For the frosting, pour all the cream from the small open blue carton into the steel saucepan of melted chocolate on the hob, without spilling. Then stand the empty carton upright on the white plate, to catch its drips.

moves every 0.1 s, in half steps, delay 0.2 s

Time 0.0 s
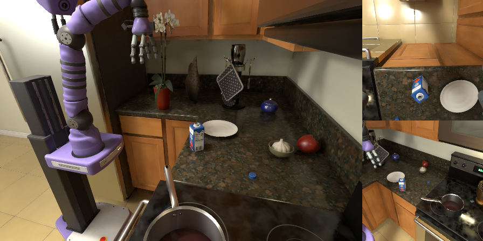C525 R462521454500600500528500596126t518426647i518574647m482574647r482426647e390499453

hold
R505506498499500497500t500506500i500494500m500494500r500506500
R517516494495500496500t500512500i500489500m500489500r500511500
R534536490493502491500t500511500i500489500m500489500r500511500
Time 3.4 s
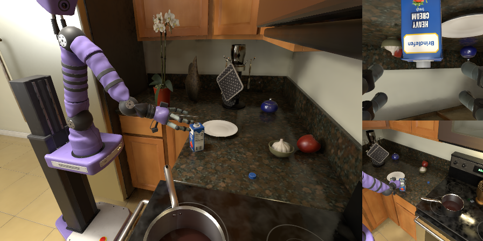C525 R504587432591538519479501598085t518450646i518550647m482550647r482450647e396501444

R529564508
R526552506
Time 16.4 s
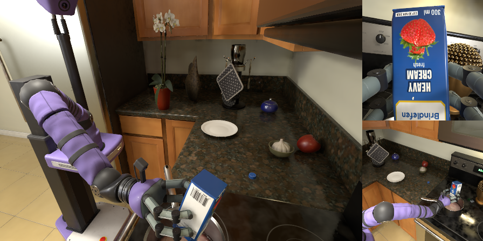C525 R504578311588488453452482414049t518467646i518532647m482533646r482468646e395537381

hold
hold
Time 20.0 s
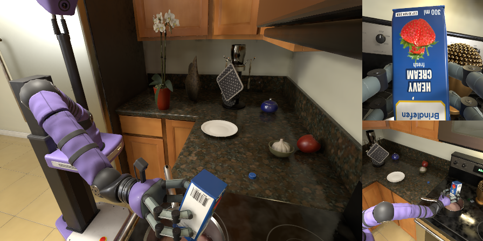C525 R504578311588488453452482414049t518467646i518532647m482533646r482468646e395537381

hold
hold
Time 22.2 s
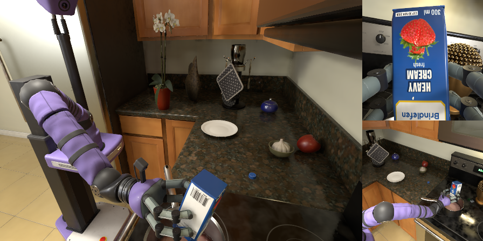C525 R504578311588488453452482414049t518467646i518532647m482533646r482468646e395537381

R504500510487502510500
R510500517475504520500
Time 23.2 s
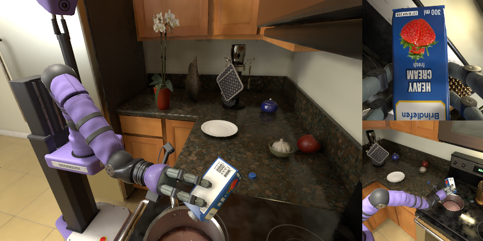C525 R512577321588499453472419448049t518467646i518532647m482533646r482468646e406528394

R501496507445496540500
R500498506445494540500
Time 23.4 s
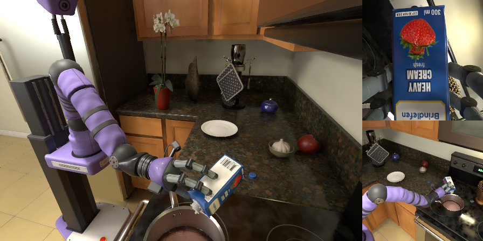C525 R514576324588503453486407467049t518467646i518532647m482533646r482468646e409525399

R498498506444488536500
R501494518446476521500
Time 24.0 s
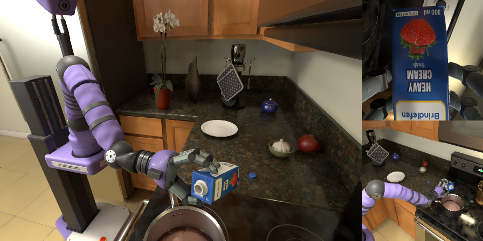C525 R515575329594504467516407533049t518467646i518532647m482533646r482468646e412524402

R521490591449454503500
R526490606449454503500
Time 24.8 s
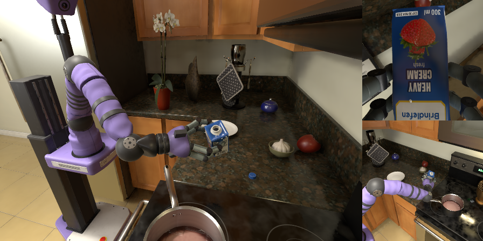C525 R525572374595509530477455586049t518467646i518532647m482533646r482468646e416523407

R529500620471474501500
R530502618473476502500
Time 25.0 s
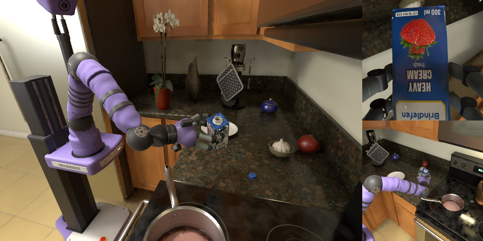C525 R528572387591514539467466588049t518467646i518532647m482533646r482468646e418521411

R530504618475478503500
R529506620477480504500
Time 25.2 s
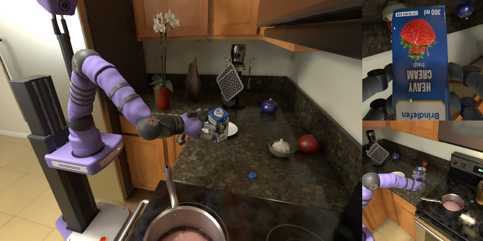C525 R531572401587519546458476588049t518467646i518532647m482533646r482468646e419519416

R527508619480482502500
R529512620480482501500
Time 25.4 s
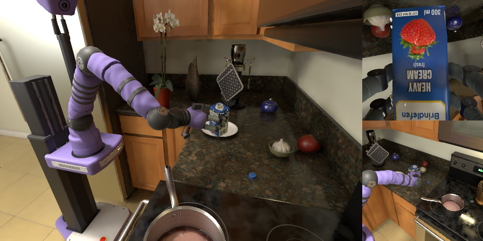C525 R534573414582525551451484586049t518467646i518532647m482533646r482468646e421518421

R530516618482484501500
R528518617487488501500
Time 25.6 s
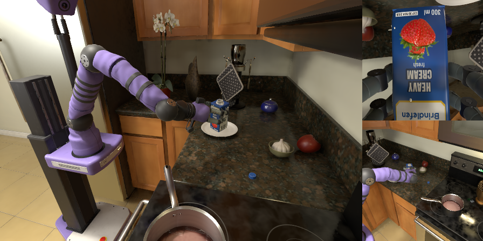C525 R537574428578530555445491583049t518467646i518532647m482533646r482468646e422517426

R526522616491492501500
R527534615495496502500
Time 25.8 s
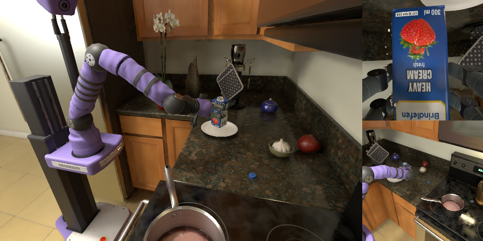C525 R540576441574534558440496580049t518467646i518532647m482533646r482468646e424517431

R525546607497498501500
R520560588
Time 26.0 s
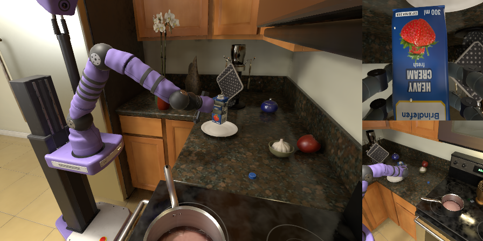C525 R543579454572536559437499578049t518467646i518532647m482533646r482468646e427517435

R514570566
R508564538
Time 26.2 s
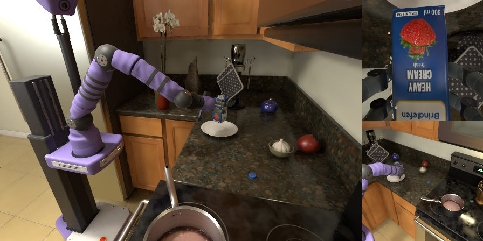C525 R546584466572537559436499577049t518467646i518532647m482533646r482468646e430519439

R504552517e523522492
R500538504
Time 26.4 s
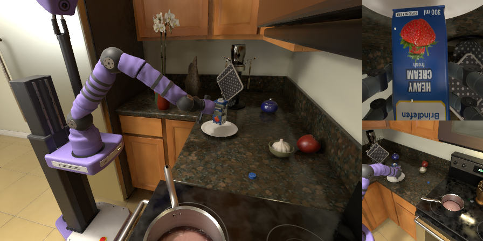C525 R548592474572537559436500577049t518467646i518532647m482533646r482468646e434522440

R498528499
R497520501
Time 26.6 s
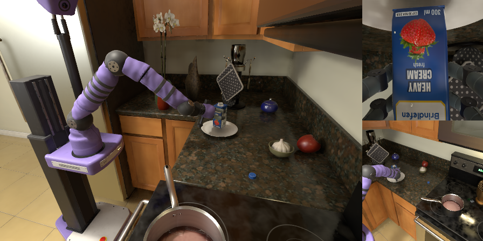C525 R548598476572537559437500577049t518467646i518532647m482533646r482468646e437524440

R500516500
hold
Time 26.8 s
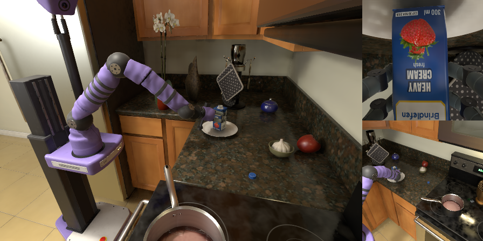C525 R548601476572537559437500577049t518467646i518532647m482533646r482468646e438526439

R500502500
hold
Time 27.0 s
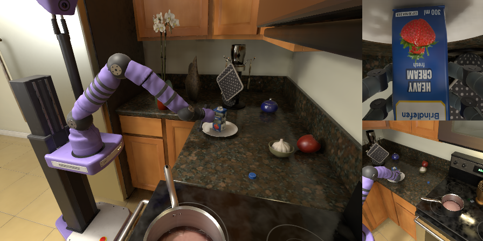C525 R548603477572537559437500577049t518467646i518532647m482533646r482468646e439527439

hold
hold
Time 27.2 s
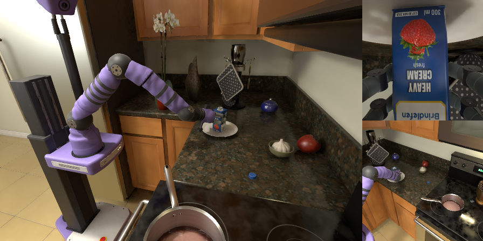C525 R548603477572537559437500577049t518467646i518532647m482533646r482468646e439527439

hold
hold
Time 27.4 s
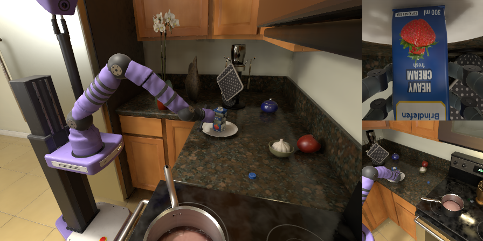C525 R548603477572537559437500577049t518467646i518532647m482533646r482468646e439527439

hold
hold
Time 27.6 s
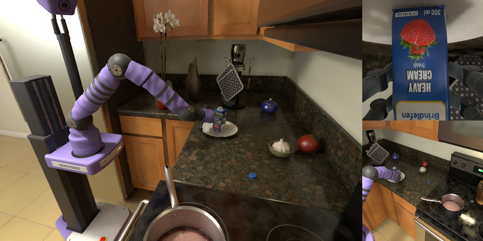C525 R548603477572537559437500577049t518467646i518532647m482533646r482468646e439527439

hold
hold
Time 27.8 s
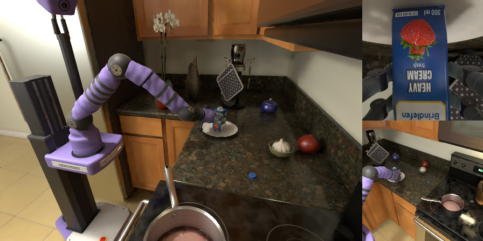C525 R548603477572537559437500577049t518467646i518532647m482533646r482468646e439527439

hold
hold
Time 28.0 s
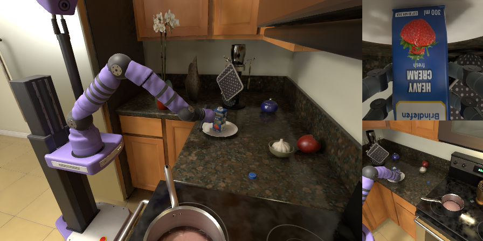C525 R548603477572537559437500577049t518467646i518532647m482533646r482468646e439527439

hold
hold
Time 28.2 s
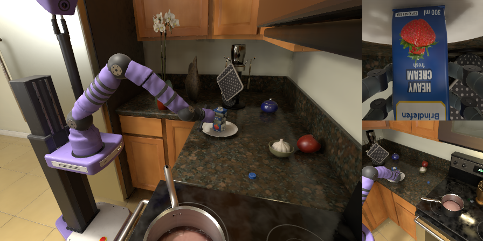C525 R548603477572537559437500577049t518467646i518532647m482533646r482468646e439527439

hold
hold
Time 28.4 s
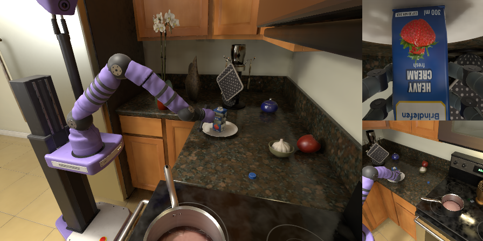C525 R548603477572537559437500577049t518467646i518532647m482533646r482468646e439527439

hold
Rt500511498i500483496m500483496r500516496
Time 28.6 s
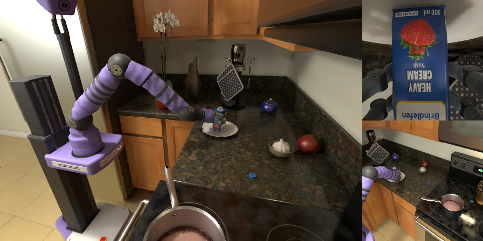C525 R548603477572537559437500577049t518467646i518532647m482533646r482468646e439527439

Rt500504499i500494499m500494499r500506499
Rt500499500i500501500m500501500r500499500
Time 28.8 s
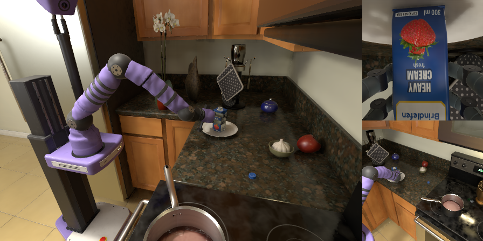C525 R548603477572537559437500577049t518467646i518532647m482533646r482468646e439527439

Rt500499500i500501500m500501500r500499500
Rt500499500i500501500m500501500r500499500
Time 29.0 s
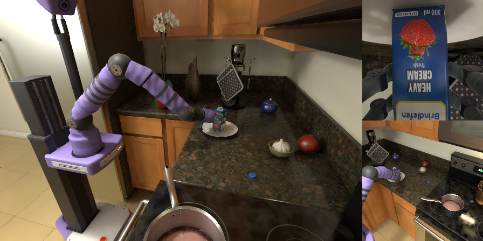C525 R548603477572537559437500577050t518466646i518532647m482534647r482468646e439527439

Rt500498500i500502500m500502500r500498500
Rt500495500i500506500m500505500r500494500
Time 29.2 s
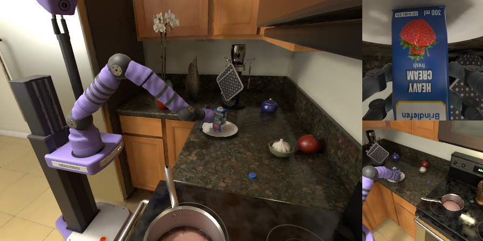C525 R548603477572537559437500577053t518465646i518534647m482535647r482466646e439527439

Rt500489500i500512500m500511500r500488500
Rt500485500i500516500m500515500r500484500
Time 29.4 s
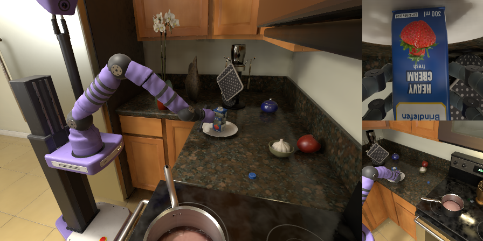C525 R548603477572537559437500577055t518464646i518535647m482536647r482466646e439527439

Rt500483500i500517500m500517500r500482500
Rt500485500i500516500m500516500r500484500
